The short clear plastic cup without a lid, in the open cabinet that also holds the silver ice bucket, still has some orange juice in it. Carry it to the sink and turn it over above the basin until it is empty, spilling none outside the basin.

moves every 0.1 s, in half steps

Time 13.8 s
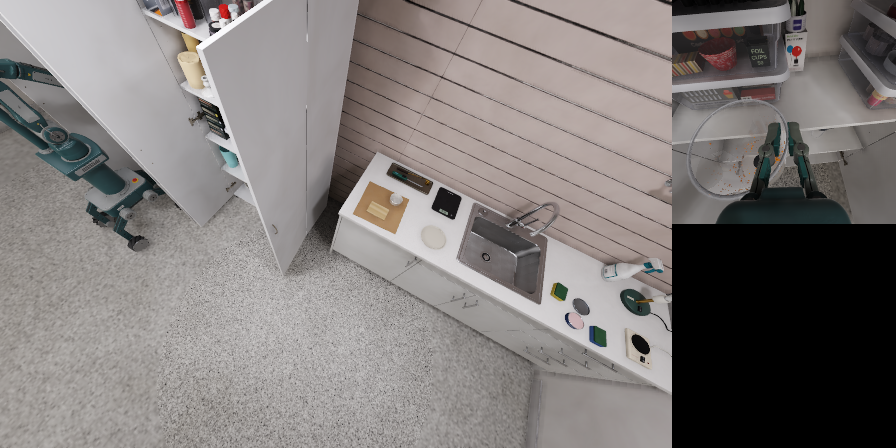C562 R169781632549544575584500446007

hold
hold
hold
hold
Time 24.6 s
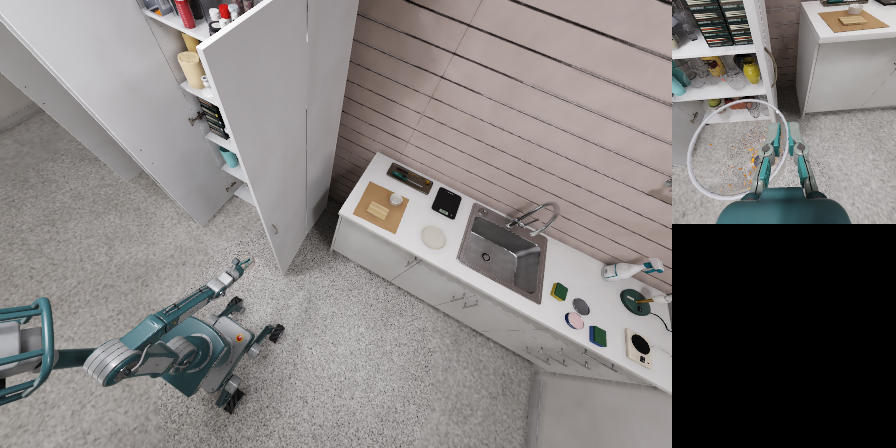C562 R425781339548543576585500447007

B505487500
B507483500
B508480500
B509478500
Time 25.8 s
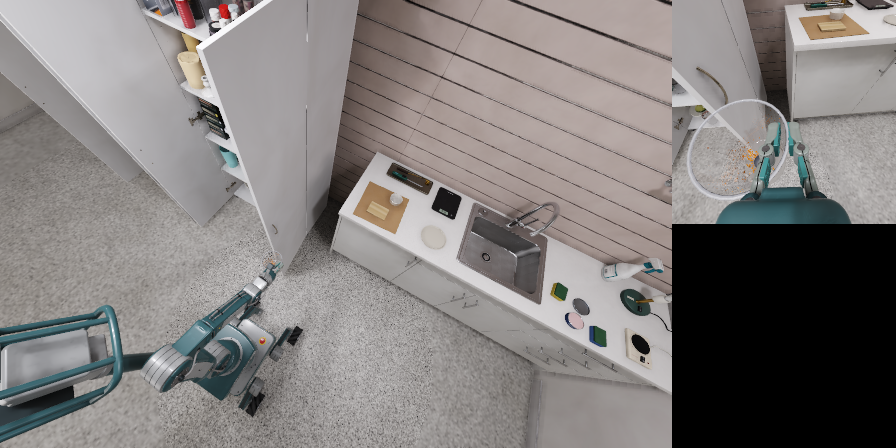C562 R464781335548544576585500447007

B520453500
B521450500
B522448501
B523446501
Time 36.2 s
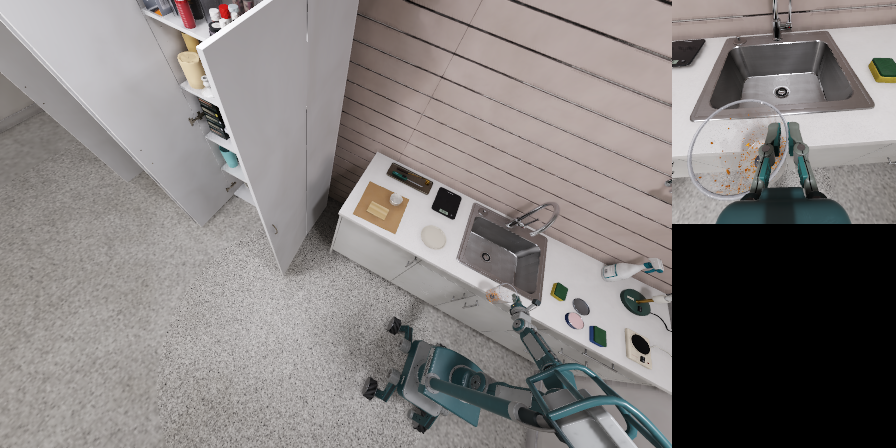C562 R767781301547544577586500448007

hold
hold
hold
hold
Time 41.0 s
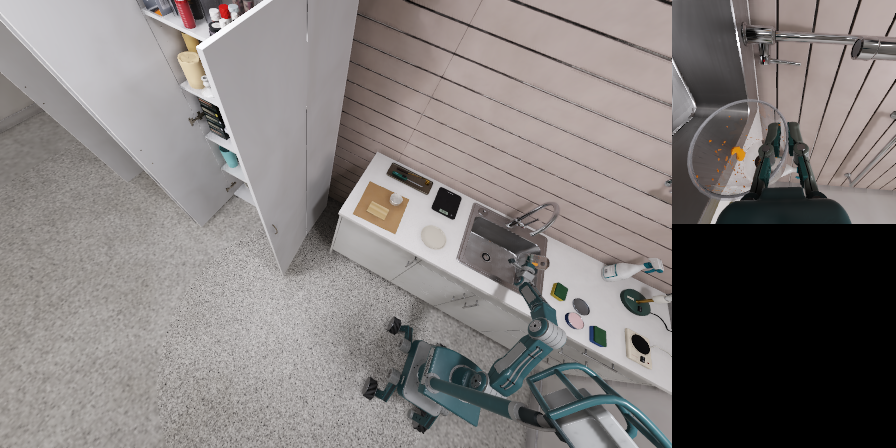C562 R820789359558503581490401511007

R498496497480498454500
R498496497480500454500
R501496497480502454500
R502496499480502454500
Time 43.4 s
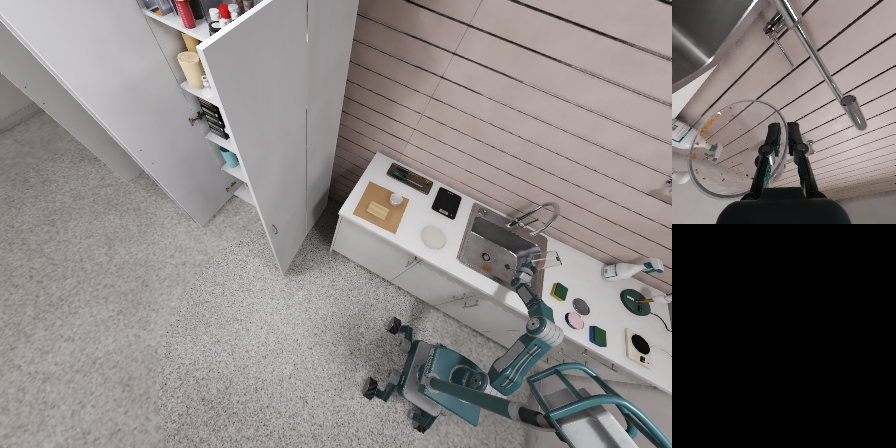C562 R820787359558489581434435538007

R500488496524496558500
R501490495524498558500
R502488492526500557500
R502488492526502557500
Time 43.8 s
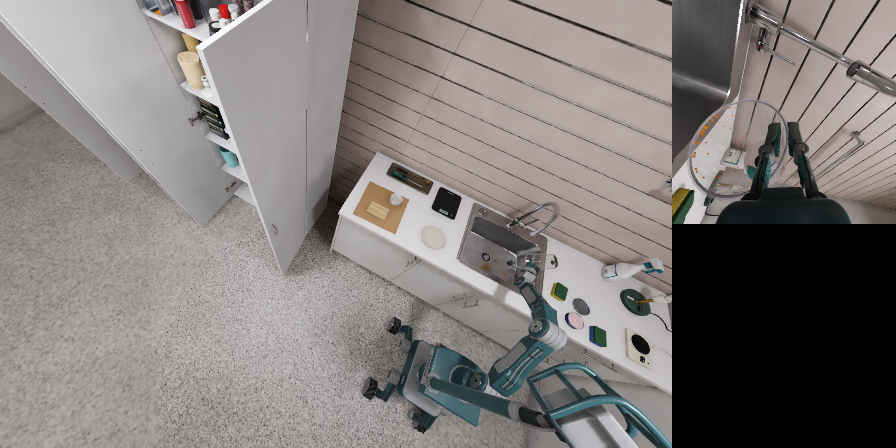C562 R820786359558499581464410524007

R502488492526504557500
R503486489527506558500
R505488488527506558500
R505486485526508557500
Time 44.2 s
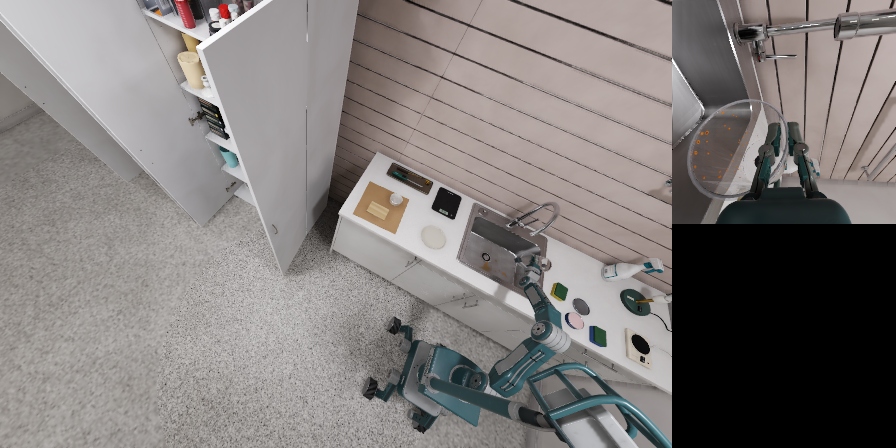C562 R821784357559510580514401503007

R507486484526510557500
R507486480526514557500
R509486476528516556500
R515486466527518554500
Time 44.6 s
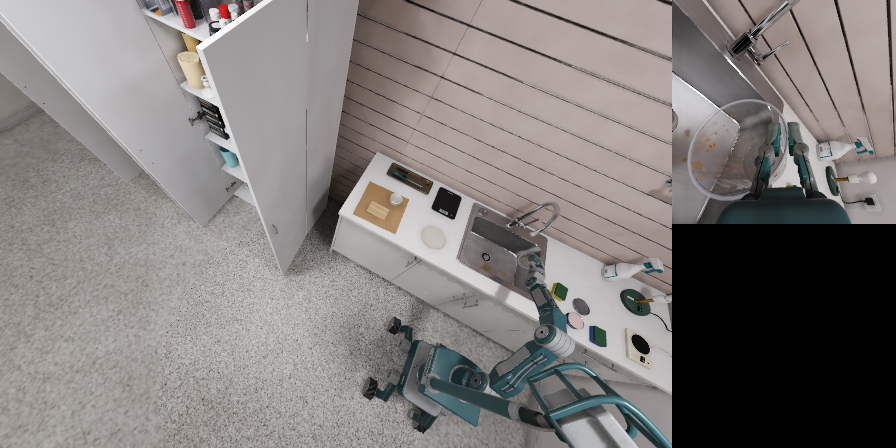C562 R822782353560521578553418481007

R520488456526520552500
R527488440526524549500
R531490426524526546500
R538490415521526541500
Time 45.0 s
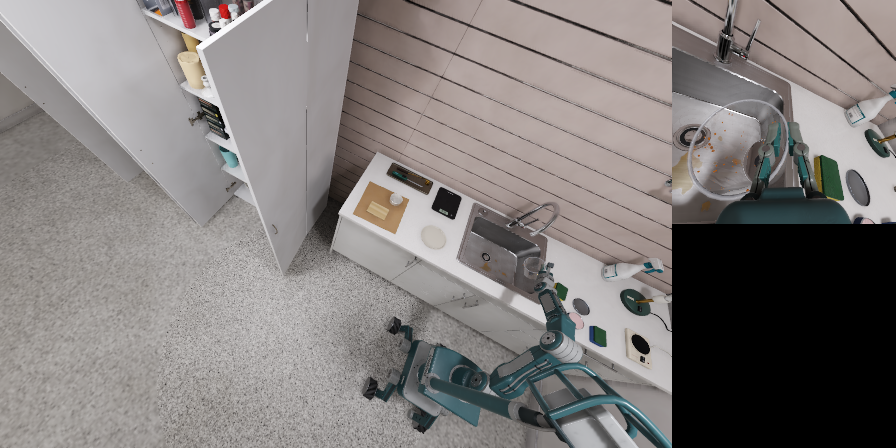C562 R828780340563530572574449457007

R542492409520528535500
R543494403517528529500
R544496400514526524500
R545496399513526518500
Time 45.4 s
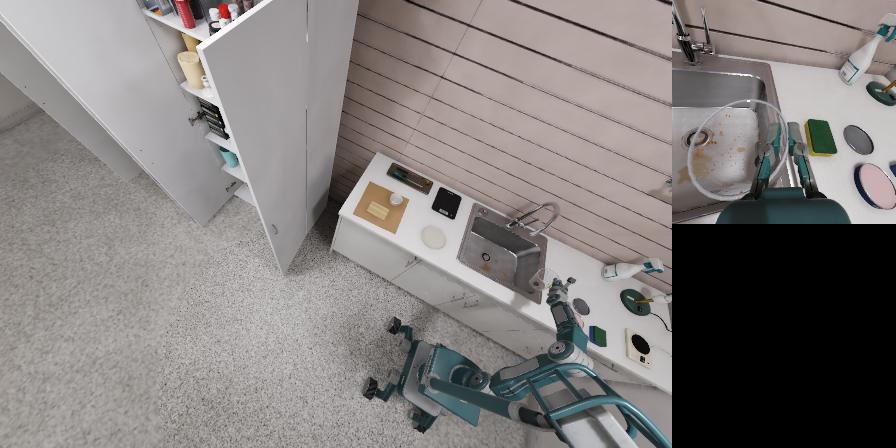C562 R838779320569536563572473437007

R545496399511526515500
R547498398509524516500
R547498398511524515500
R545502399510526513500
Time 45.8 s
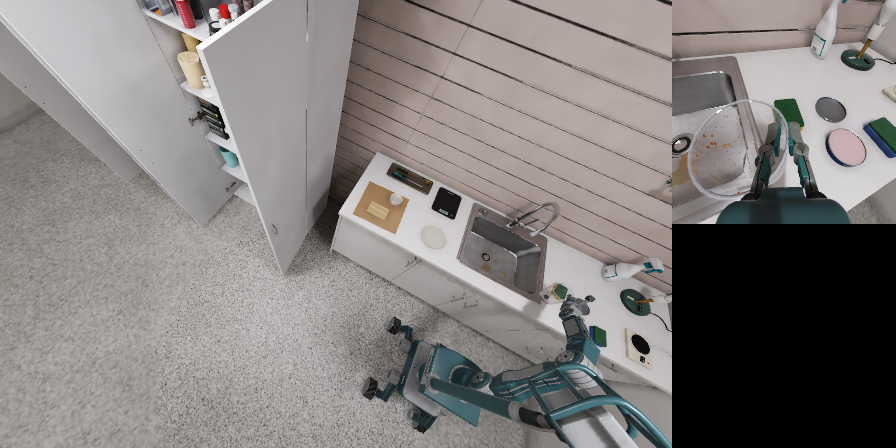C562 R849780298575540553562487422007

R542502401509526511500
R540504410509524511500
R533510421510520508500
R523524445506514506500
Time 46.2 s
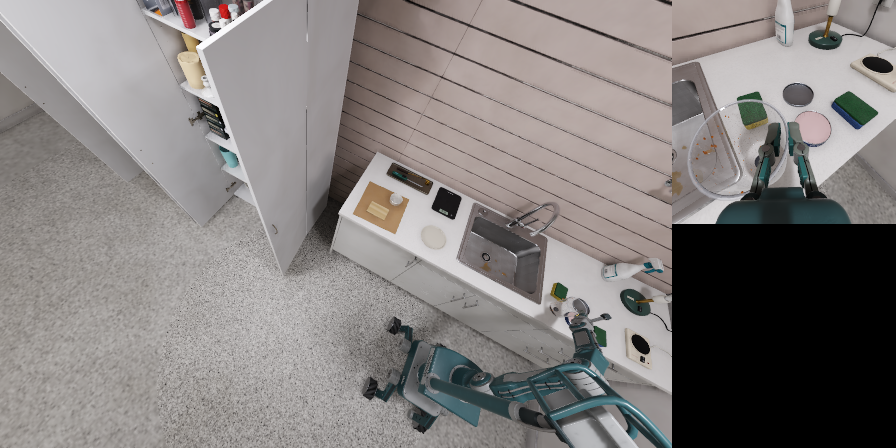C562 R857782279580543542548497412007

R513536467505508504500
R505538485
R498532497
R497524499
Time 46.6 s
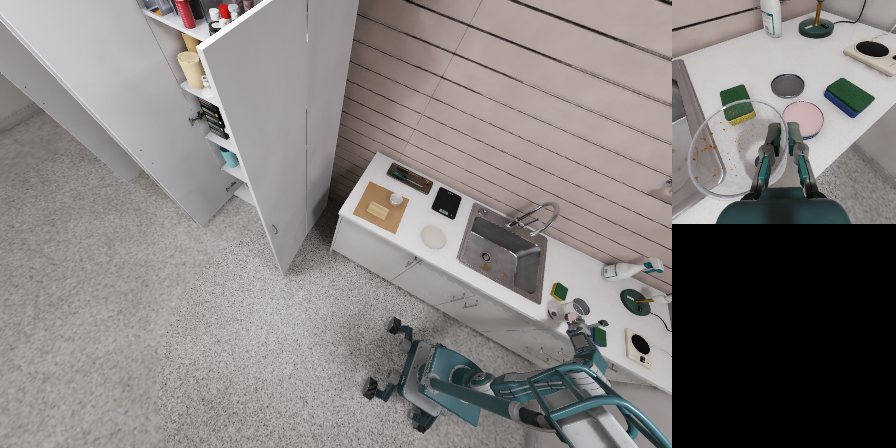C562 R860790274581544540544499410007

R497510499
R497504499
R497502499498500501500
hold
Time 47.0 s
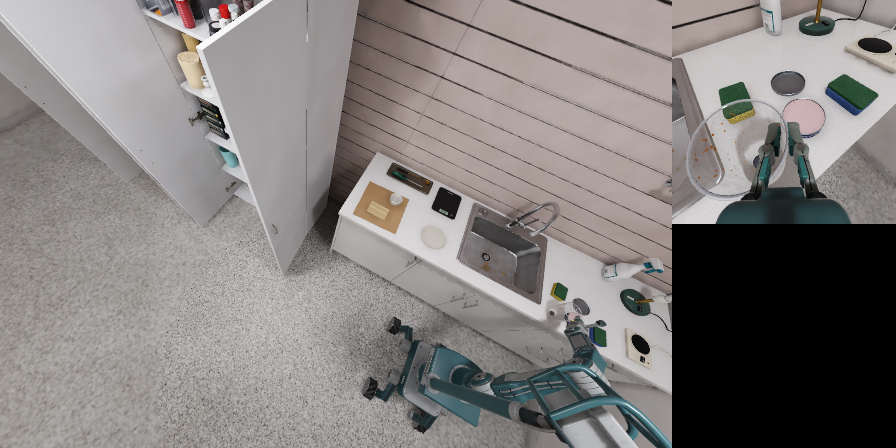C562 R860792275581544540544500410007

hold
R499496498500500500500
hold
hold
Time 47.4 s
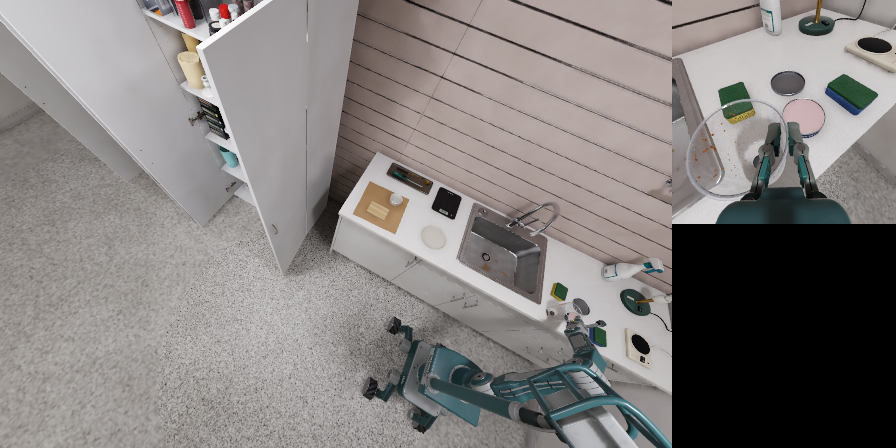C562 R860792275581544540544500410007

R497496499
R497496499500500500533
hold
hold
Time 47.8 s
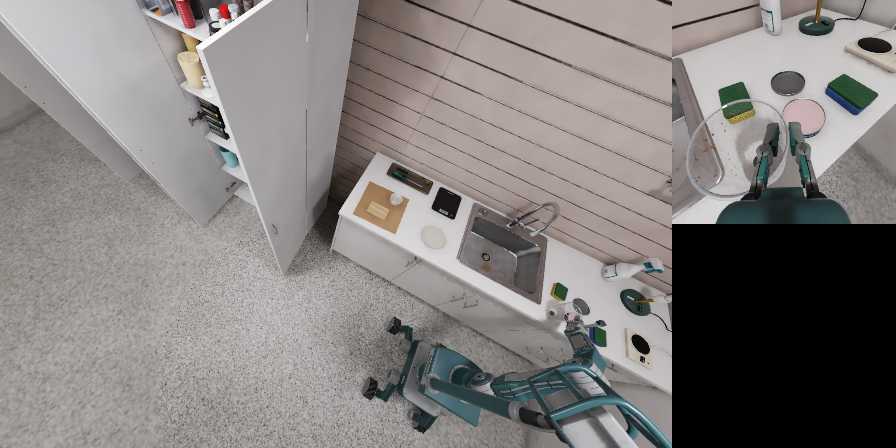C562 R860792275581544540544500410017

hold
hold
hold
R497494499
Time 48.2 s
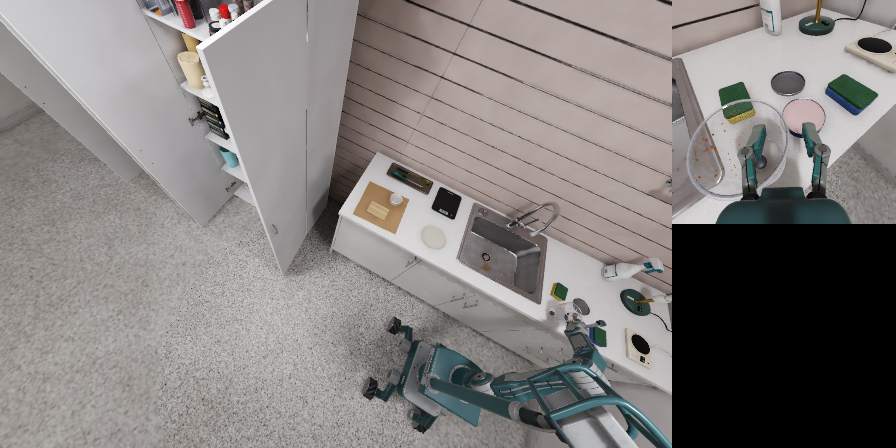C562 R860792275581544540544500410040

R496488498
R491476496501500497500
R481460490501500495500
R467450482501500495500
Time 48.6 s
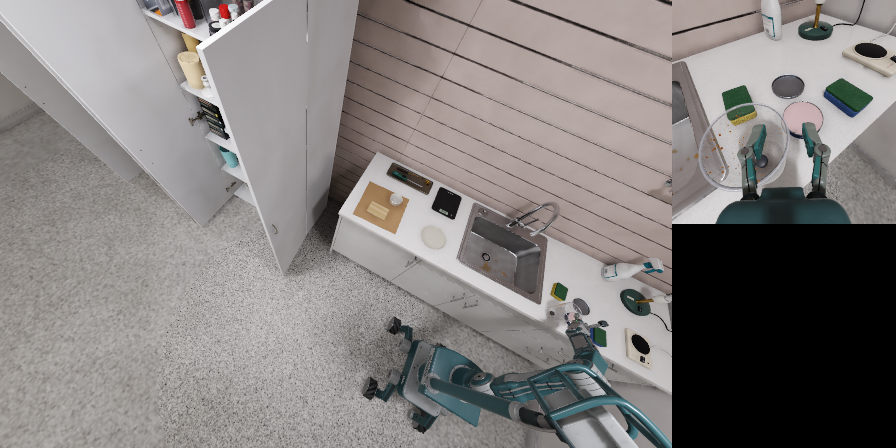C562 R858787274581542540544500410040

R448452475501500495500
R435460468502500496500
R429470465502500496500
R429478465
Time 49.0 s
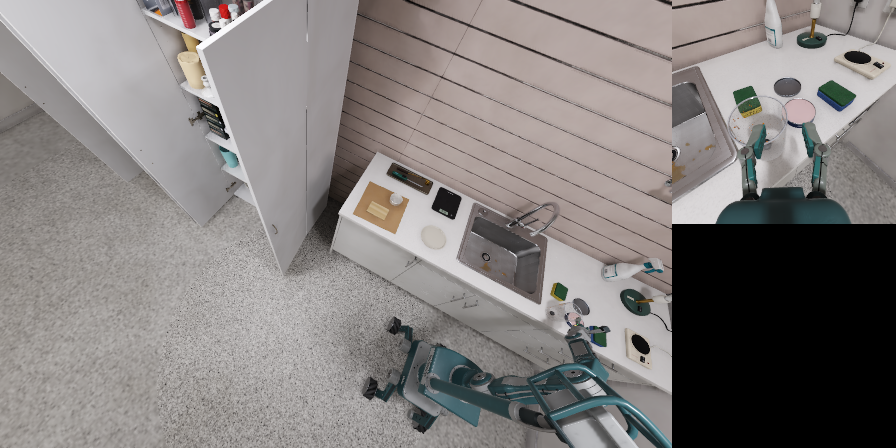C562 R847779268583539541544500410040

R435486468
R448492475
R467494482
R480496489
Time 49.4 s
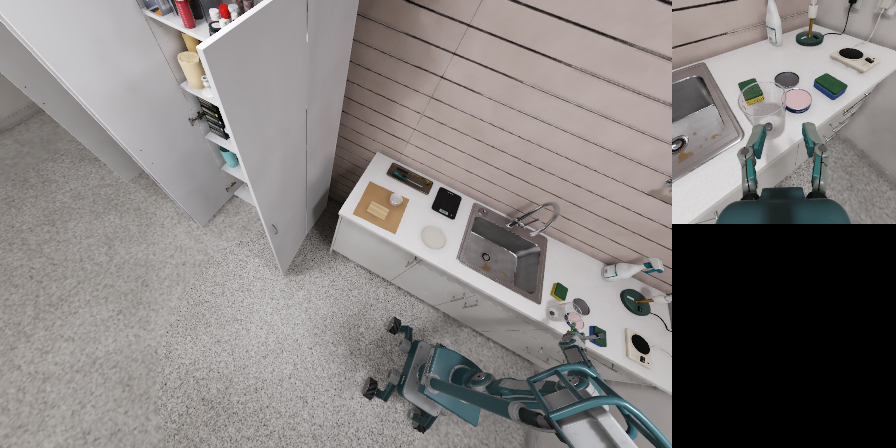C562 R834777262583538541544500410040

hold
hold
hold
hold
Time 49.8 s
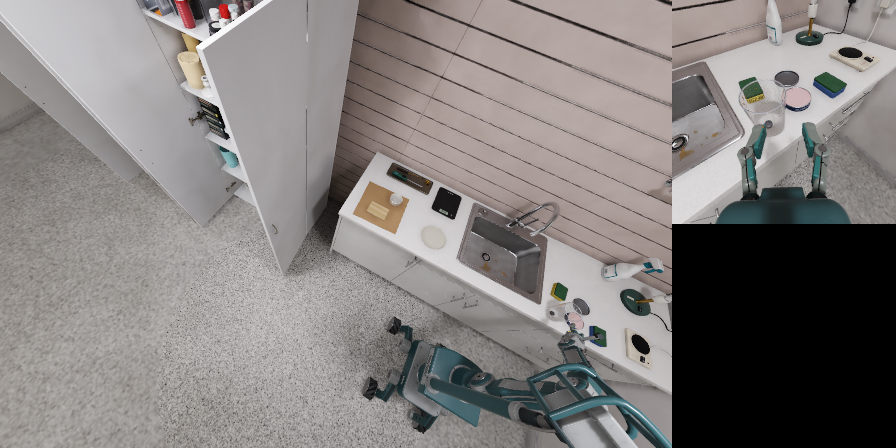C562 R833777261583538541544500410040

hold
hold
hold
hold
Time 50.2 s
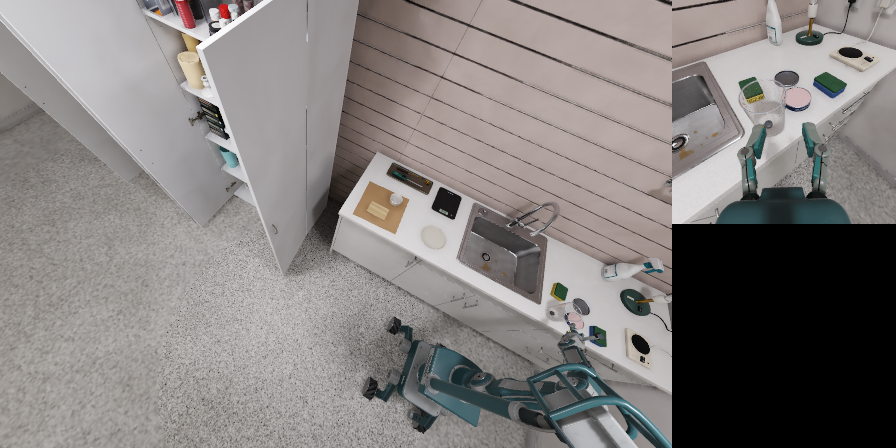C562 R833777261583538541544500410040

hold
hold
hold
hold
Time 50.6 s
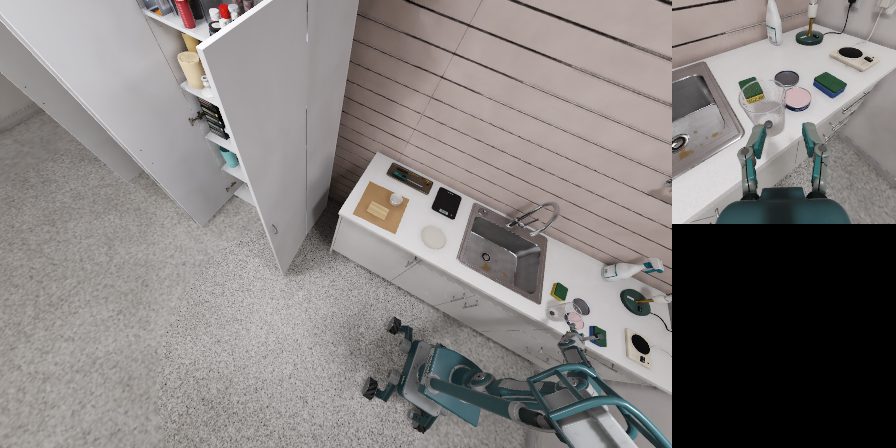C562 R833777261583538541544500410040

hold
hold
hold
hold
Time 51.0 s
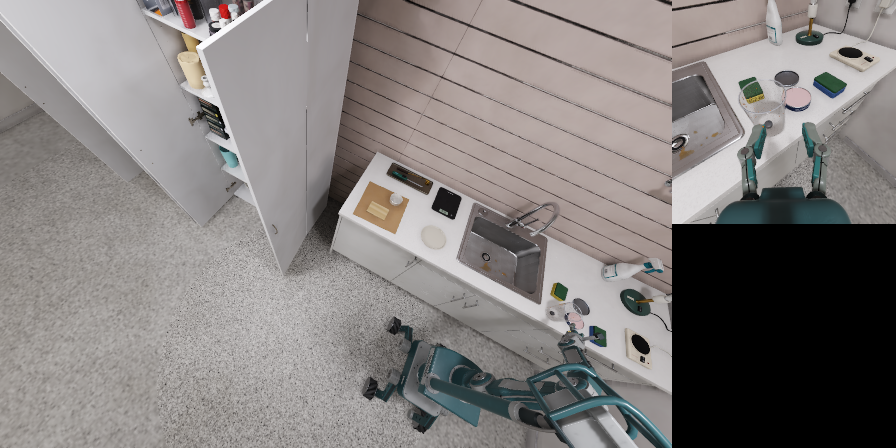C562 R833777261583538541544500410040

done
